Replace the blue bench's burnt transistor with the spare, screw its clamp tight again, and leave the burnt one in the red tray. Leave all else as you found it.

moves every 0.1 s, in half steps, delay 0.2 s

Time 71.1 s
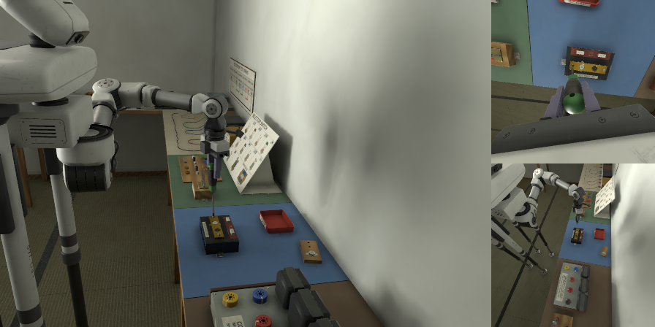C521 R478620534500600501574501432031e390562551

R506504500498388500500e502500500
R506504500498388500500e500498500
R504504502498388500500e500514506
R504504504498394500500
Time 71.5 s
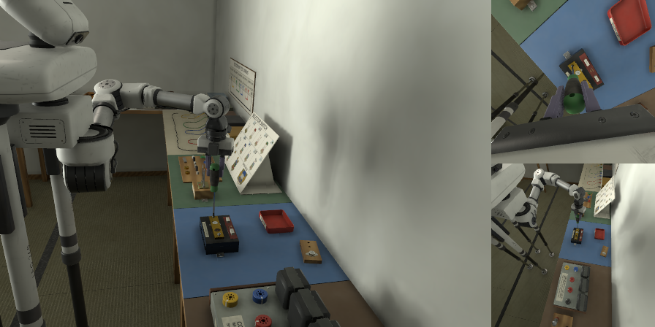C521 R479619534500600500600500508031e391561551

R500504502498432498500
hold
hold
hold
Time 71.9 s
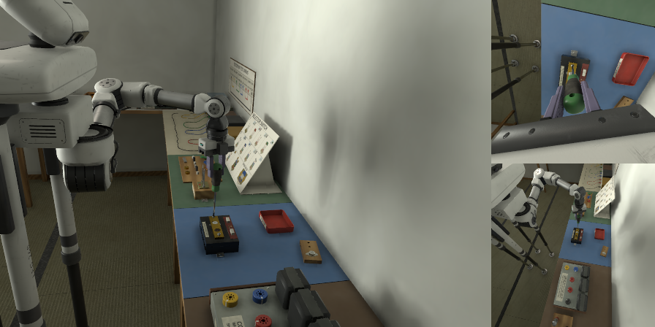C521 R479619535500600500577500563031e391560551

R502498500
R502494500500508500500
R502494498500546500500e504520508
R500496498500588500500
R498498496502608500500
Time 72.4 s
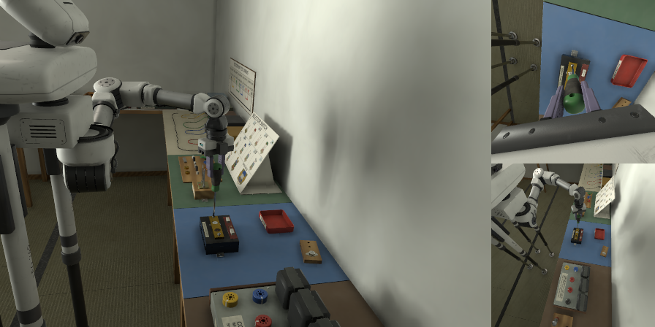C521 R479619535500600500581500559031e391562551

R498500496502612500500
R494500498502612498500
R494500502500612498500e500548512
R496498500502612500500
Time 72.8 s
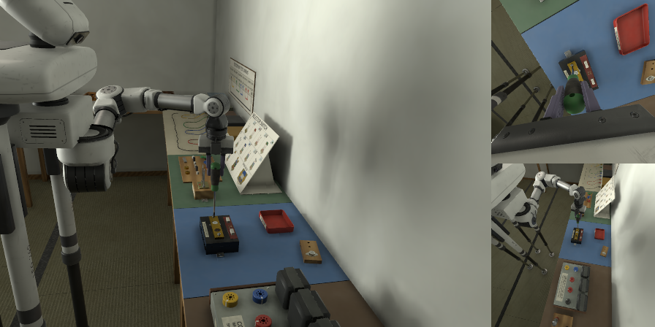C521 R479619534500600500599500485031e392570554

R498500500502612500500e506528506
R498500500502612500500e498500500
R498500500502612500500
R498500502502612500500e496498500
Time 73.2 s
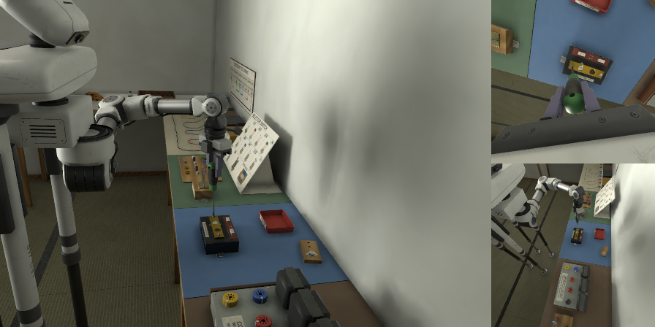C521 R478619534500600500556500417031e392575555

R498500504500614500500e496494498
R498498506500614500500
R496500504502612498500e494498498
R498502504502612498500e496496498
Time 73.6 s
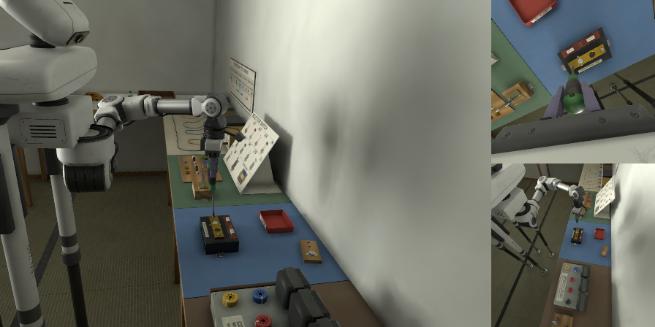C521 R477619535500600500477500403031e392576555

R500500504502612500500e502500500
R502498502502612500500e502498500
R502500502502612500500e504500500
R502500502502612500500e502498500
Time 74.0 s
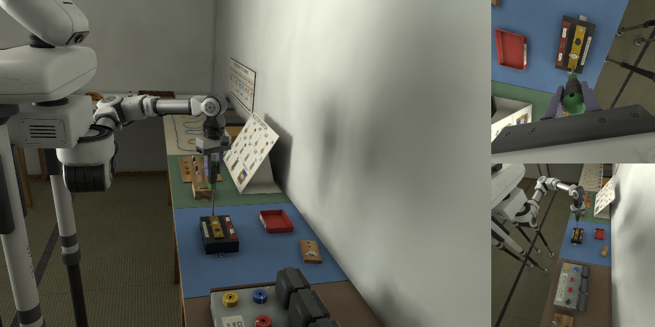C521 R477619535500600500413500451031e391576555

R504500504500614500500e502496500
R504500504500614500500
R504498500502612500500e502496500
R502500500502612498500e502494498
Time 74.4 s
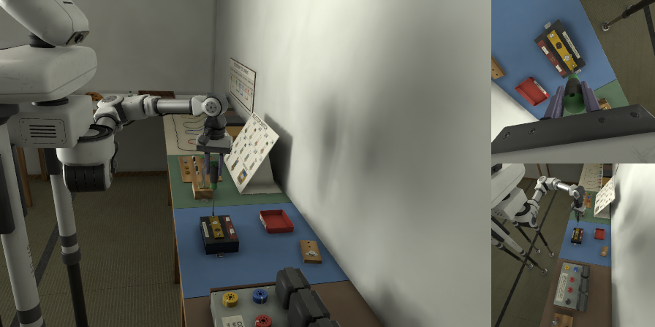C521 R478619536500600499405500531031e392576555

R504500498502606500500
R504504498502566500500
R502508500500518500500
R498506500500458500500
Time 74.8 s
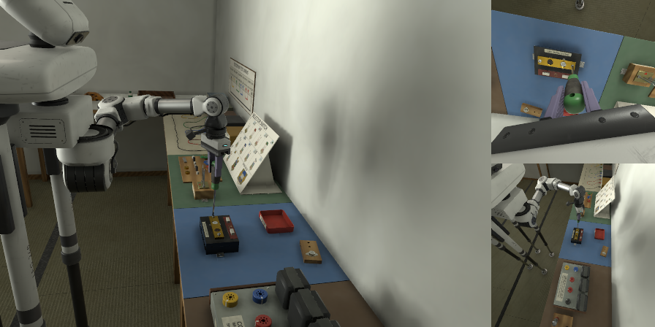C521 R479619536500600500453500588031e393577556

R494504502498412500500
R496504502498392502500
R496504500498388502500e490462490
R494504498498386502500
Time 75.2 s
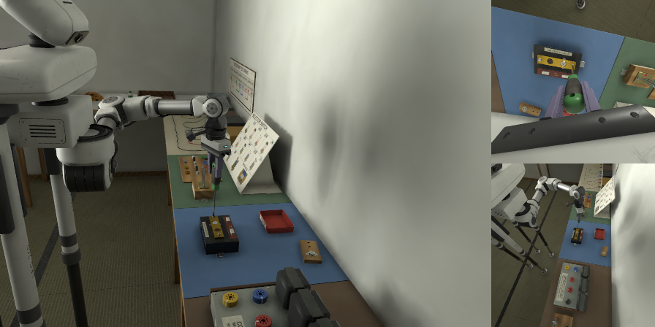C521 R478619536501600500424501565031e391574555

R494502496498386502500e492472492
R496502494498388502500
R496502496496388502500
R498502496496388502500
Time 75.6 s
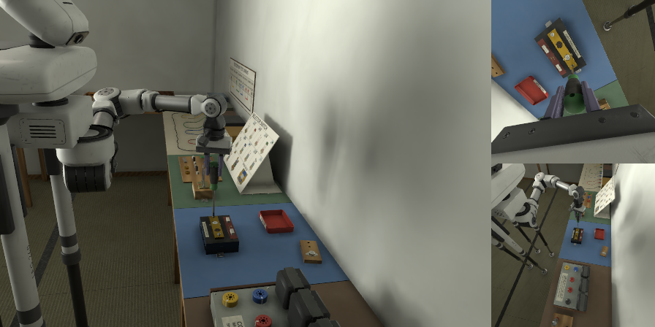C521 R477619536501600501401501488031e389567553

R498502494496386502500e500488496
R500502494496388502500e504498500
R502502494496388502500e506508504
R504502494496388502500e502504504
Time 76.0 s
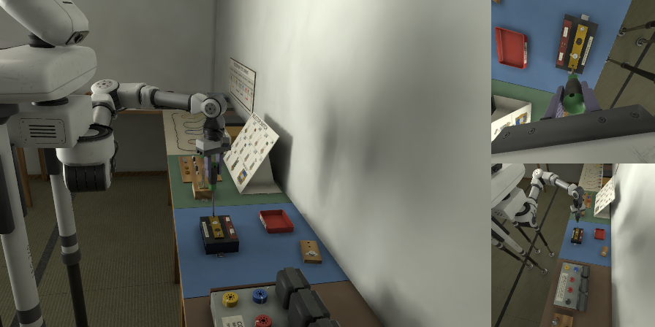C521 R477619535501600501442501419031e389562551

R502502494496388500500e498498500
R504502496496386500500e500504502
R504502496496386500500e500504502
R502502496496388498500e502512504
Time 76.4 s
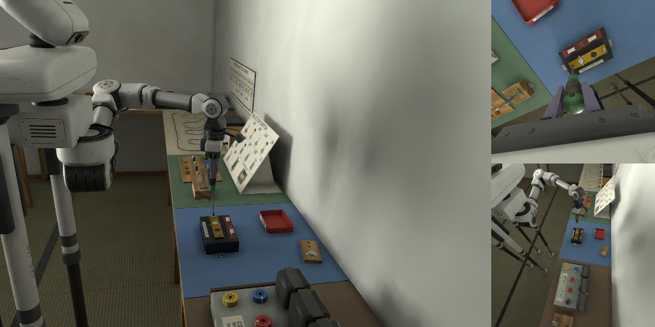C521 R477619534500600501520501402031e390562551

R502502498496388498500
R504502498496388498500e504506502
R506504500496388500500e504504502
R506504502496388500500e502498500
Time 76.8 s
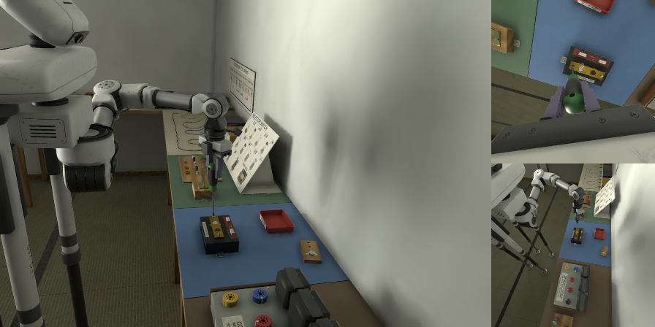C521 R478619534500600501586500448031e390562551

R506504504496386500500e500508504
R506504502498386500500e498512506
R504504502498396500500
R500504502498434498500
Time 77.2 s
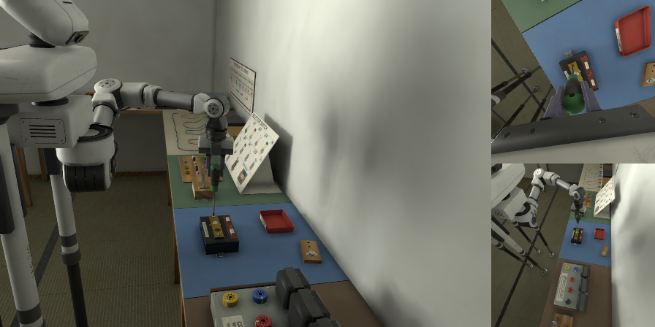C521 R479619535499600500596501528031e392562552

R500504500500474498500
hold
hold
R500498500
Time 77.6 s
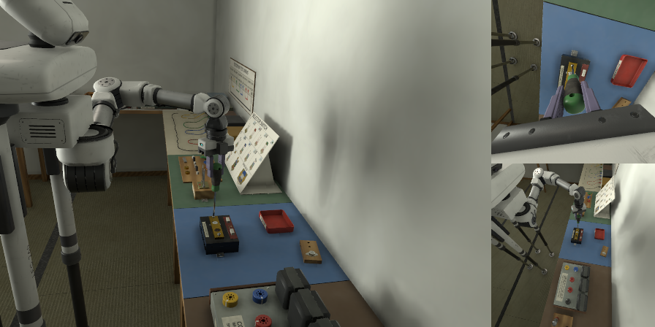C521 R479619535500600500577500564031e391560551

R502494502498510500500
R502494498500548500500
R498496498500588498500
R496498496502608498500e502542514
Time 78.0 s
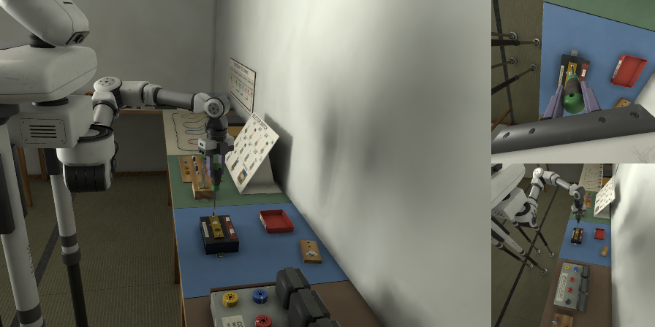C521 R479619535500600500581501559031e391561551

R498498498502610500500
R498500498502612500500
R498500498502612500500
R494500498502612498500
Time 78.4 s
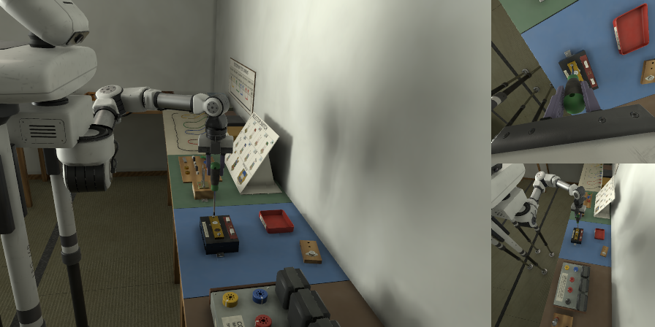C521 R479618534500600500599500485031e392569554

R496500502500612500500
R496500504500612500500e498512502
R498500502502612500500
R494500502502612498500e494496498
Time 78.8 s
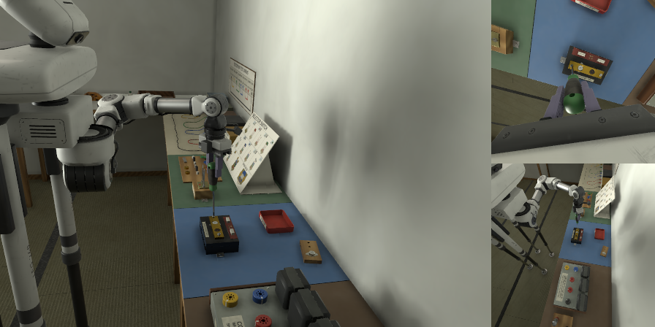C521 R478618534500600499556500417031e392575555

R494500502502614498500e494490496
R498498502502612500500
R500500504502612500500e498500500
R502500506500612500500e500500500
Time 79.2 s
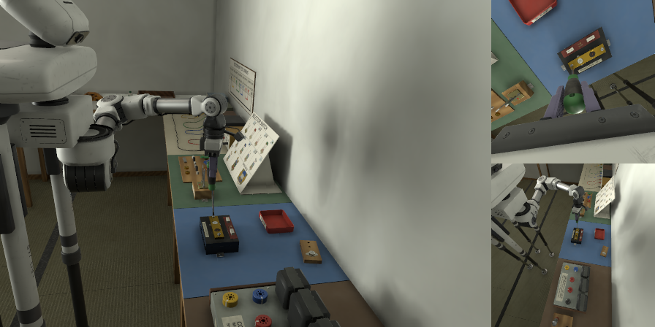C521 R477618534500600500477500403031e391575555

R502500506500612500500e500506502
R502500502502614500500e498496500
R504500504502614500500
R502498502502612500500e500496500
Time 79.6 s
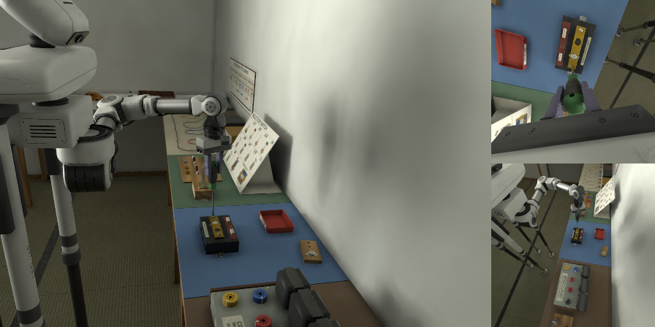C521 R477618535500600499413500451031e391575555

R500500502502612498500e498494498
R500500502502612498500
R504500500502612500500e504506502
R506500500502612500500e506490498
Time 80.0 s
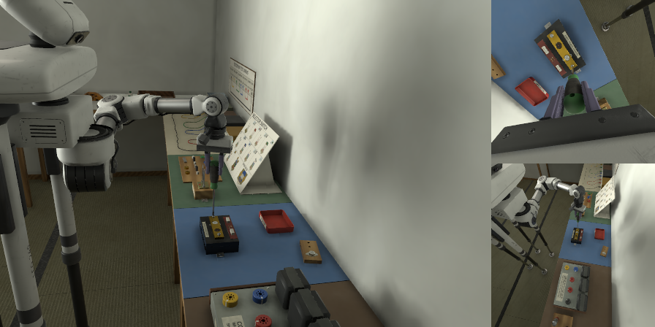C521 R477619536500600500405500531031e391576555

R504500498502606500500
R502504500500568500500
R502508500500518500500
R498506500500458500500
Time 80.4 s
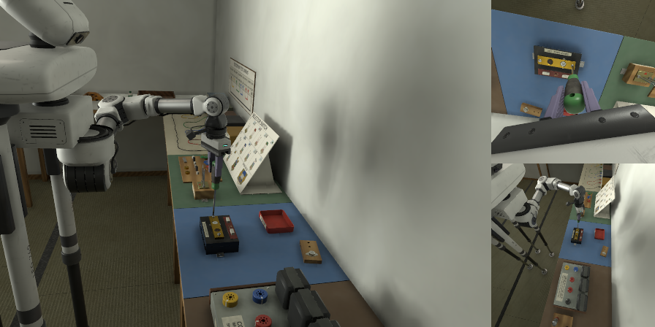C521 R478619536500600500453500588031e393577556

R498504500500412502500
R496504502498392502500
R496502500498388502500
R496502498498386502500
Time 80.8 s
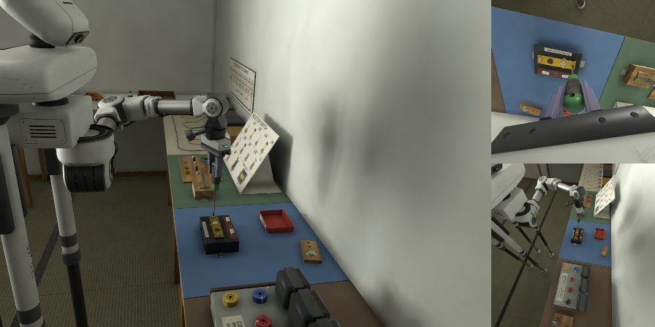C521 R478619536500600500424500565031e391573555

R496502498498386502500
R496502496498388502500e492472492
R498502494498388502500
R498502496496388502500
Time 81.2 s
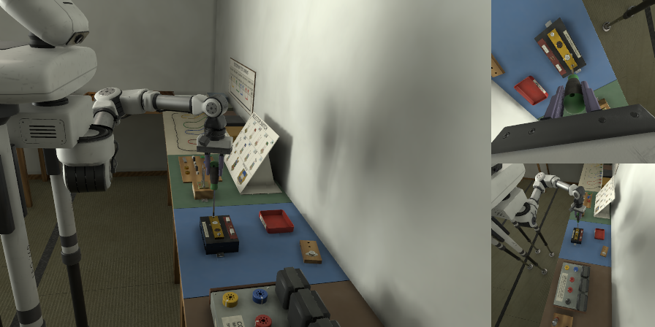C521 R478619536500600500401501488031e390566553

R496502496496388500500e496492496
R496502496496388500500e498498498
R502502494496388502500e502502502
R502502494496386502500e506502502
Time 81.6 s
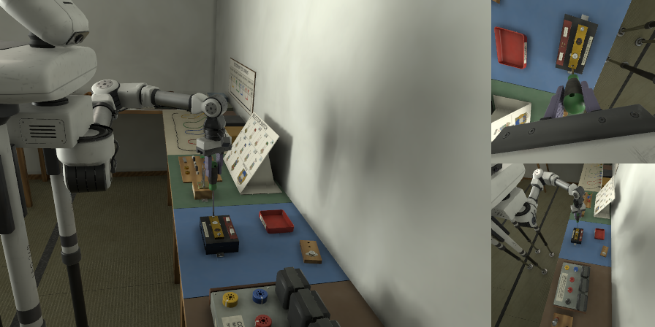C521 R477619535501600501441501419031e389562551

R500502494496386500500e504506502
R502502496496388500500e502506502
R504502496496388500500e504498500
R504502496496388500500e506504502
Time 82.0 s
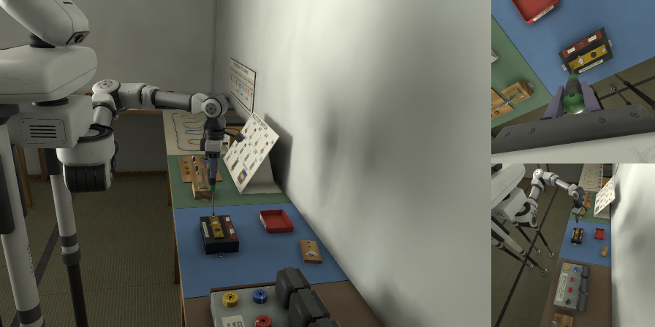C521 R477619534500600501521501402031e390562551

R506502498496388500500e504504502
R506502500496388500500e504510504
R506502498498388500500e502498500
R506502500498388500500e500496500
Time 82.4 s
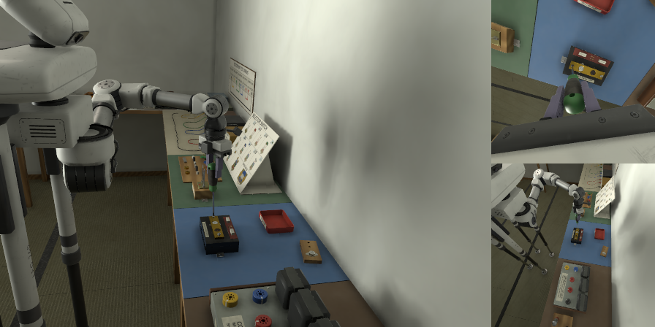C521 R478619534500600500586501448031e391562551

R504502500498386498500e502512504
R502504502498386498500e502508502
R504504502498396500500
R504504502498434500500
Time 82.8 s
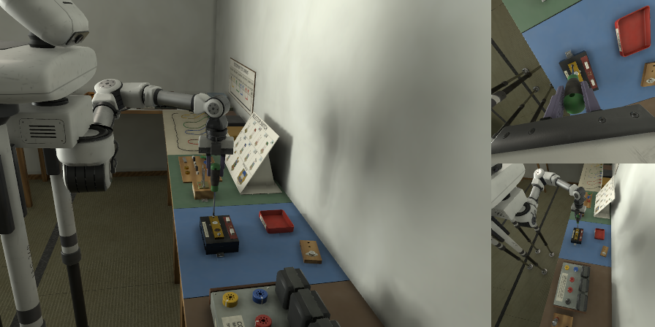C521 R479619534500600501592500538031e391562551

hold
R500504502498496498500
hold
hold
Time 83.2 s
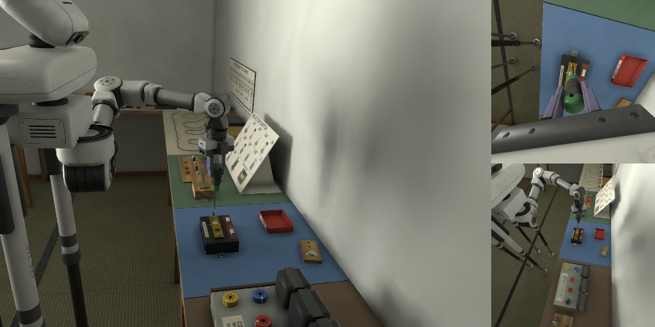C521 R479619535499600500577500563031e391560550

R500498500
R502494500500508500500
R502494498500546500500
R502496494502588500500
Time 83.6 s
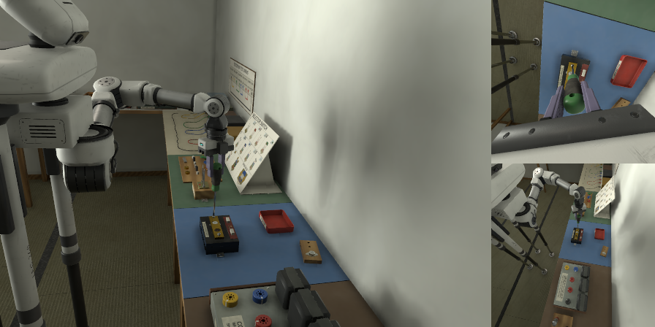C521 R479619535500600500577500563031e391560550

R496498496502610498500
R496500498502612498500e502544514
R496500498502612500500
R498500500502612500500
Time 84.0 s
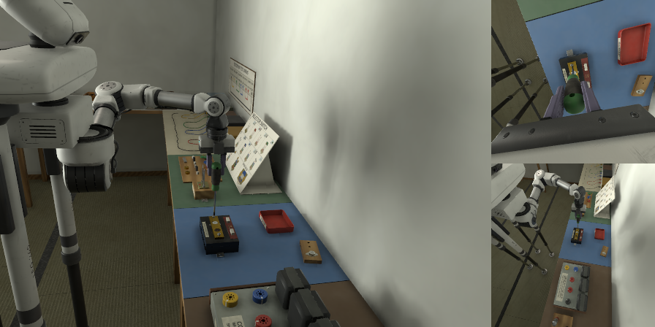C521 R479618534500600500600500505031e391567553

R496500500502612500500
R496500502500612500500
R498498502500612500500e498514504
R498500500502612500500e496506502
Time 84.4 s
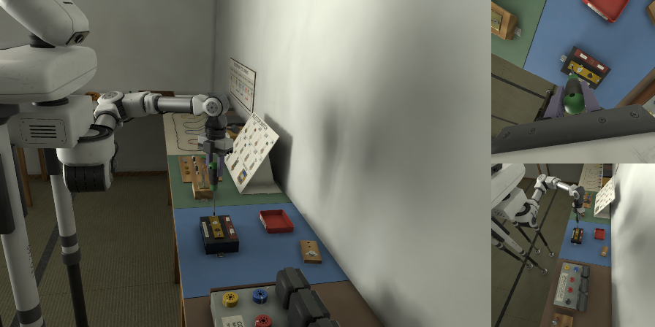C521 R478618534500600500572500430031e392575555

R494500502502612498500e496506500
R494500502502612498500e492498498
R498500504502612500500
R500500504502614500500e500494498
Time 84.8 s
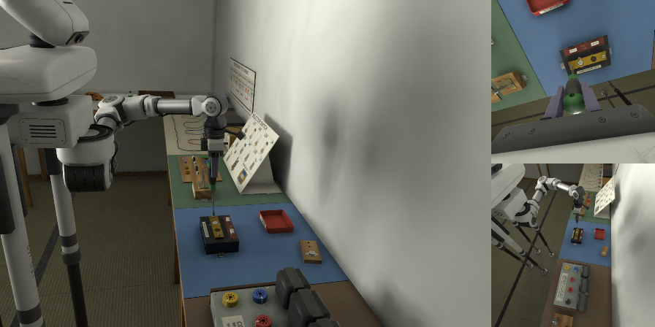C521 R477618534500600500498500400031e391575555

R502500506500614500500e498492498
R500498504502612500500
R502500502502612500500e500496500
R504500502502612500500
